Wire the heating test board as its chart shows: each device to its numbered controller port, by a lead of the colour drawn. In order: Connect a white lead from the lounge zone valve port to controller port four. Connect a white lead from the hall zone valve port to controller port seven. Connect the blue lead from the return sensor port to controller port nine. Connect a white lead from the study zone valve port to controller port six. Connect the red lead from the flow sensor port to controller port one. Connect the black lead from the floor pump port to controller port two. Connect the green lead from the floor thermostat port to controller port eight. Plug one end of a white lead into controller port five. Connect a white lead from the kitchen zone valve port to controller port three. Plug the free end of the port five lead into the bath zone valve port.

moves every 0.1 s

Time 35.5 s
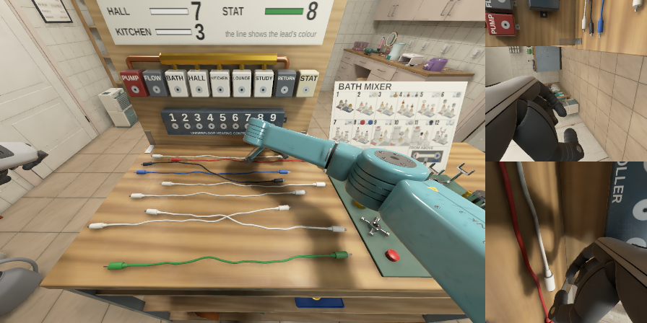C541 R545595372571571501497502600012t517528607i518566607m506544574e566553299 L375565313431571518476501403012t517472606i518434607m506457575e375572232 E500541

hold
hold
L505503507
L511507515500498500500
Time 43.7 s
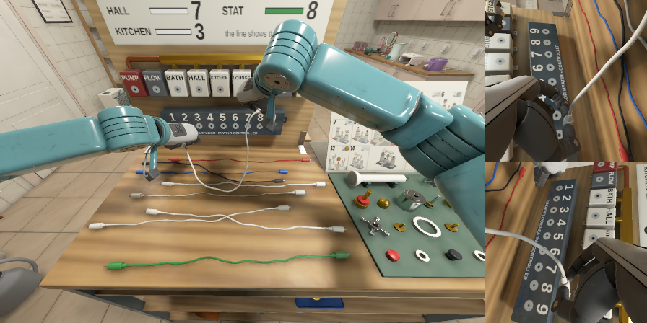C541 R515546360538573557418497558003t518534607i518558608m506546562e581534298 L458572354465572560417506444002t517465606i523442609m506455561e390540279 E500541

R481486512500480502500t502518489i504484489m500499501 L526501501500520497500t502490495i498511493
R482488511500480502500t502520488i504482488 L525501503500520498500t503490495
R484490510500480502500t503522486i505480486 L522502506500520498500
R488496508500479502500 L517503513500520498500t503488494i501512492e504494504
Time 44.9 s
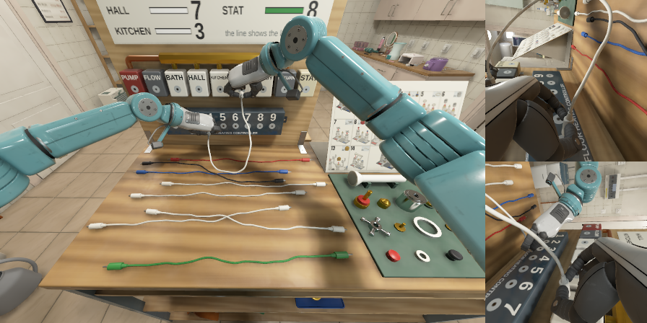C541 R502542374492574567400492498002t518534607i518558608m506545562e575537300 L475574375511574567401512503003t519466607i518442608m506455562e402542289 E500541

Rt502518489i504483489 Lt501483490i503515491m500500499
R500500501t501514492i503487492m500501499 L500500500t500487493i502511494
Rt500510494i502490494 Lt500489494i502509495
hold
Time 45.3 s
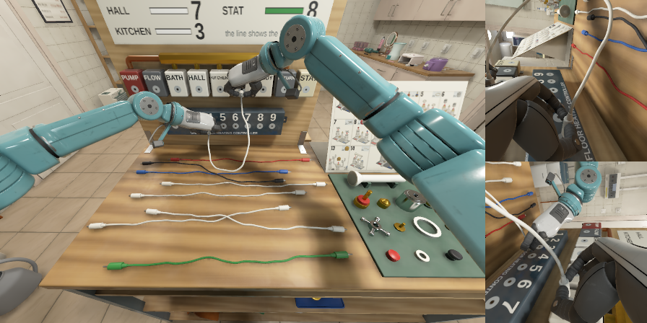C541 R502542375493574567400492498003t518534607i518558608m506546562e574536300 L475574376511573567401512503003t519466607i518442608m506455561e403543289 E500541

Lm500500501
hold
hold
hold
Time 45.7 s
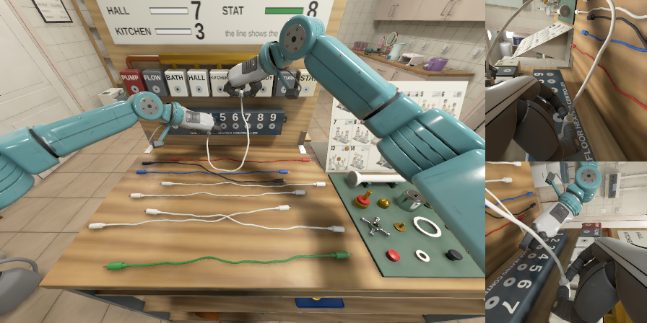C541 R502542375493574567400492498003t518534606i518558608m506546562e574536300 L475574376511573567401512503003t518466607i520442608m506455562e403543289 E500541

hold
R500500501 L500500501499501500500
R500500502501500500500 L500499502498501500500
R500499504 L500499503497501500500
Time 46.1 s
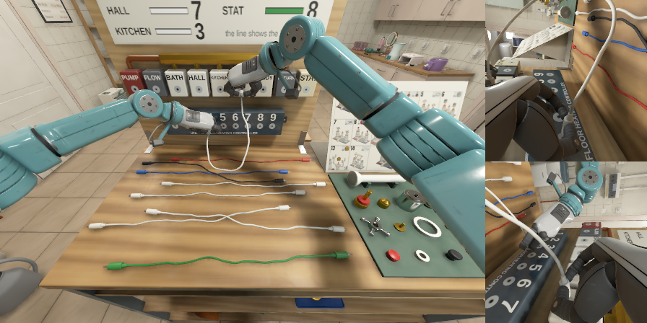C541 R502542376493573568400492498003t518534606i518558608m506546562e574536300 L475574376511575566401512503003t518466607i520442608m506455562e404543290 E500541

R501499505501501500500 L500498504496502500500
R501499506501501500500 L500499504
R500500506 L500499505498501500500
R500500505 L500500505
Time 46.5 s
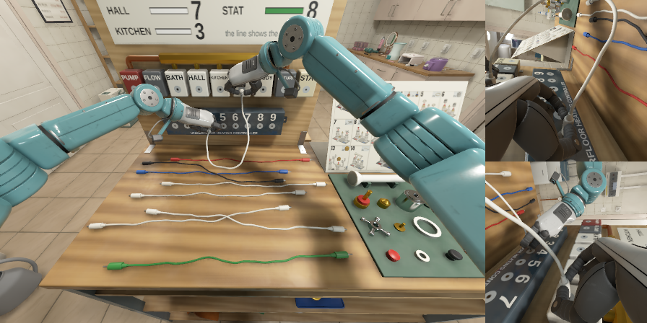C541 R502542378493573568400492498003t518534606i518558608m506546562e573536300 L475574378513577562401513505003t518466607i520442608m506455562e407543291 E500541

R500500504 L500500504
R501500504t500512494i502489493m500499501 L499501504
R501500504t501514493i503487492 L499500504
Rt501516492i503485491 Lt501489494i501511494
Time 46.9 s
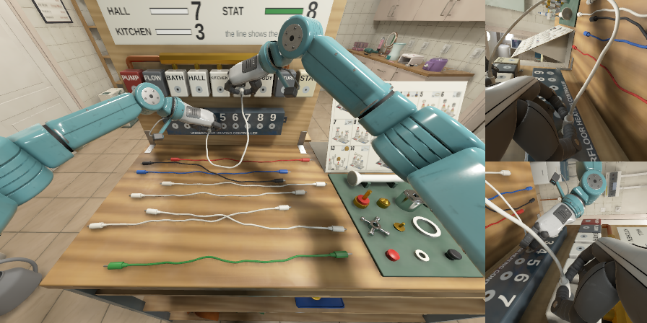C541 R502542379493573568400492498003t518534606i518558608m506545562e572536300 L475574379513577562401512505002t518466606i520442608m506455562e408543293 E500541

Rt502518490i504484489 Lt501486492i501513492
Rt502520488i504482487 Lt502484491i502515491
Rt502522487i504480486 Lt502482490i501516489
R501501503 Lt502485492i499514490
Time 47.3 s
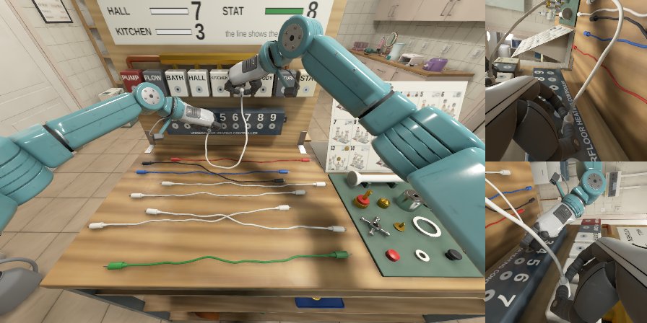C541 R502542379493573568400492498002t519534607i519558608m506545562e571536300 L475574379513577562401512505002t518466606i519442609m506455562e408543293 E500541

Lt503483490i502517489
Lt503480488i504518488
Lt503478486i505520486
hold
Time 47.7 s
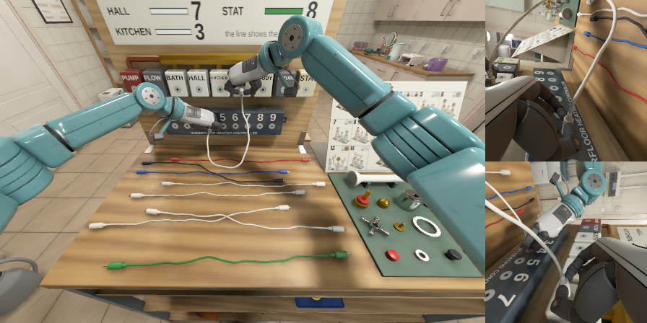C541 R502542379493573568400492498002t519534607i519558608m506545562e571536300 L475574379513577562401512505002t519466607i518442608m506455562e408543293 E500541

hold
L499501502
R501500504 L499501503
R501501506 L499502505
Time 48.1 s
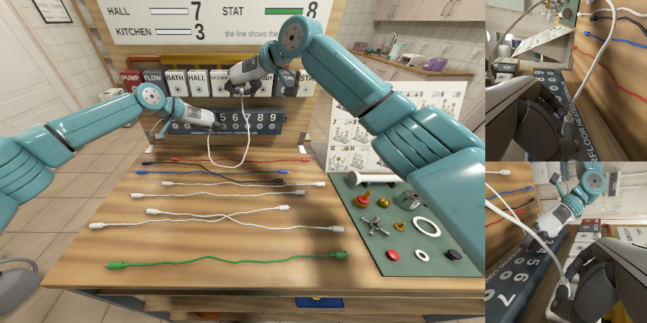C541 R502541380493573568400492498002t519534607i519558608m506545562e571536300 L475574380513577562401512505002t519466607i518442608m506455562e409543293 E500541

R501501508 L498502507
hold
hold
hold
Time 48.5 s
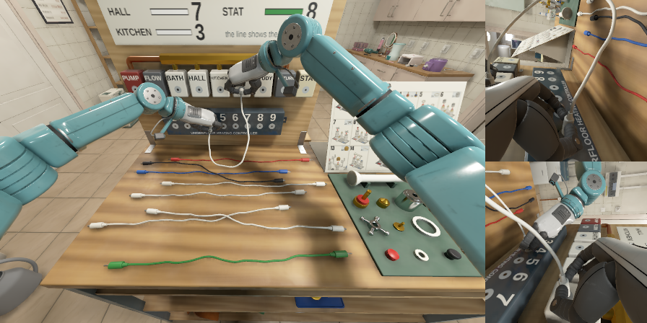C541 R502541380493573568400492498002t519534607i519558608m506545562e570535301 L475574380513577562401512505002t520466607i518442608m506455562e409544294 E500541

hold
R502502507 L497502506
R502502508 L496502508
R502502510 L496502511
R503503512 L497503512e507497503
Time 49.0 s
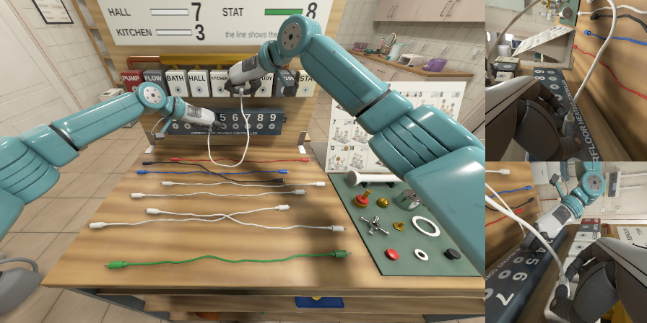C541 R502541381493573568400492498002t520534607i519558608m506545562e570535301 L475574381513577562401513506002t521466607i518442608m506455562e410544294 E500541

R503503512 L497503511
hold
R502503508
hold
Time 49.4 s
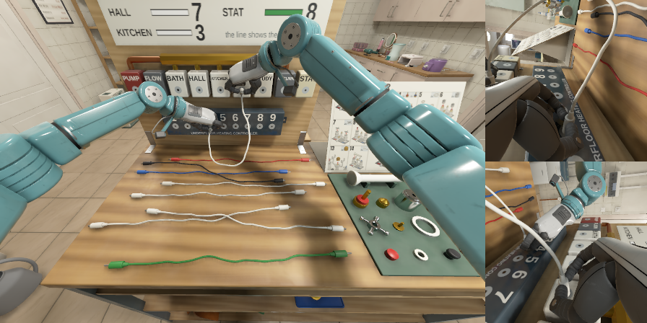C541 R502542382493573568400492498002t520534607i519558608m506545562e569535301 L475574382513577562401512506002t521466607i518442608m506455562e411543295 E500541

hold
hold
Lt499479486
hold
